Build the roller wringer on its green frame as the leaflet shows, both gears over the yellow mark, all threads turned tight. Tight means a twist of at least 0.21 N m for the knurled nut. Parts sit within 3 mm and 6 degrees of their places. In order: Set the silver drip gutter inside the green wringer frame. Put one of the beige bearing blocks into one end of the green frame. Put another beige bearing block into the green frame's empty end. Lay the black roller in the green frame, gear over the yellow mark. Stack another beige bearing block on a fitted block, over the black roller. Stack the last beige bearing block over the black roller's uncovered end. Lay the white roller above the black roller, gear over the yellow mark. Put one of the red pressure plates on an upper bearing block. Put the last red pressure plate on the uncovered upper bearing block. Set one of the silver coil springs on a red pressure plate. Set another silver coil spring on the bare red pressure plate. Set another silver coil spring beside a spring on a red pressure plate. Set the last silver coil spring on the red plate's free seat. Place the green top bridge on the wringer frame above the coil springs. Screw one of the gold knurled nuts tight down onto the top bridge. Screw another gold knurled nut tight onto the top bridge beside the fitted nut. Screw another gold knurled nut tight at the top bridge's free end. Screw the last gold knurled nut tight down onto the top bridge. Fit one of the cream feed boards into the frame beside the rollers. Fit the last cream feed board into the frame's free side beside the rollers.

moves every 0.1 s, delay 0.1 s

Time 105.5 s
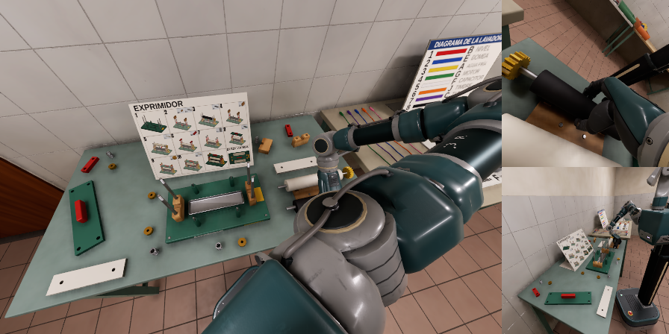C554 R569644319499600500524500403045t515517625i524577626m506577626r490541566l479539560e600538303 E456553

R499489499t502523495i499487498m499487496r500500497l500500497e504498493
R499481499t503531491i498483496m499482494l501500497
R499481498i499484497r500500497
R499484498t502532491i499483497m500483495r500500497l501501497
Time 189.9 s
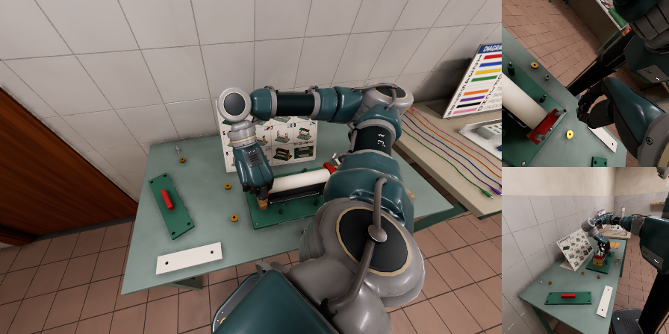C552 R508596314499600500534501406010t515533625i524556626m506559625r490543556l478542551e574555332 E457552

R512486517500514499500
R507496510500508500500
R503504504500504500500
R501505500
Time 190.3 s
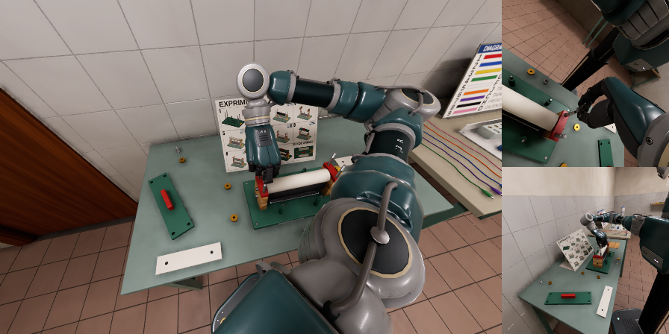C552 R511595318499600500523500403010t515533625i524556626m506559625r490543556l478542551e580555328 E457552

hold
R500500498501500500500
hold
hold
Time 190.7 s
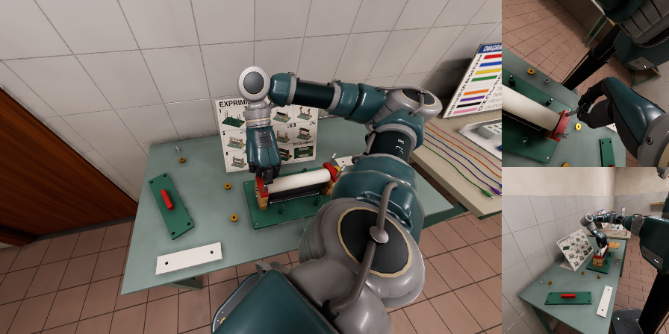C552 R511595318499600501523501403010t515533625i524556626m506559625r490543556l478542551e580555328 E457552

R499504499
R500508500
R500511499
R500511499
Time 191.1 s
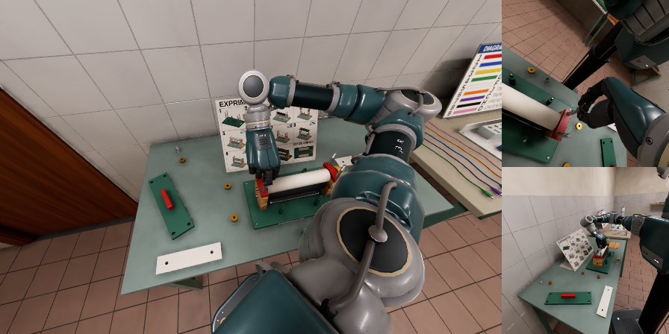C552 R511599318499600500523501403010t515533625i524556626m506559625r490543556l478542551e580555328 E457552

R500511498
R500511498
R500512499
R500512499
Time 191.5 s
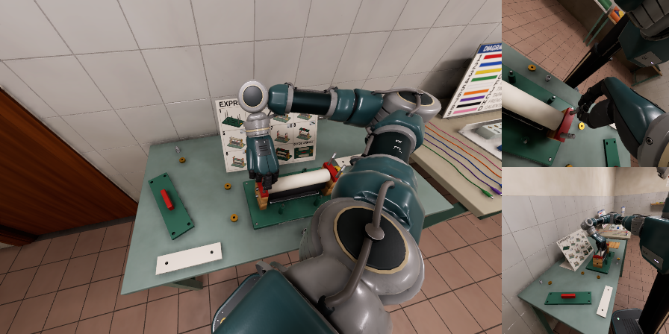C552 R511604318499600500523501403010t515533625i524556626m506559625r490543556l478542551e580556328 E457552

R500515499t501514495i499492497m500495498
R500518498
R499516498
R500511499
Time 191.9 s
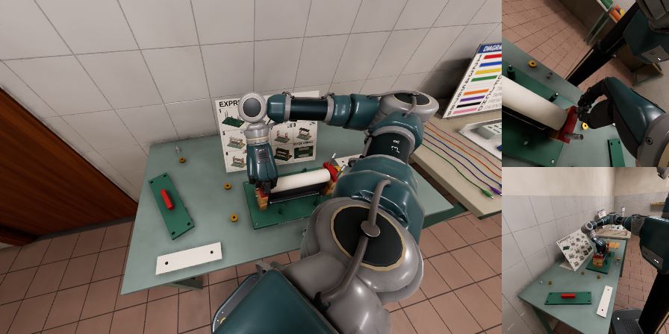C552 R511611318500600500523500403009t514534624i525556626m506560625r490543556l478542551e580557328 E457552

R500508499t502511497i498494498
R500507499t502509497m500496498
hold
Rt503510498
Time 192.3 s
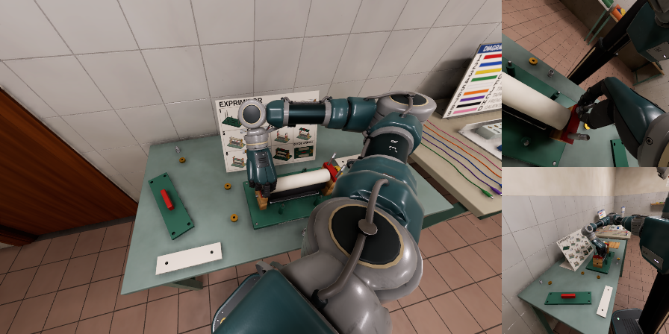C552 R511614318499600500523501403009t514533624i524556626m506560625r490543556l478542551e580558328 E457552

R500500498t503511497
Rt503510498m500496499
Rt502508498i499496499m500497499
Rt501503500i500499500m500499500
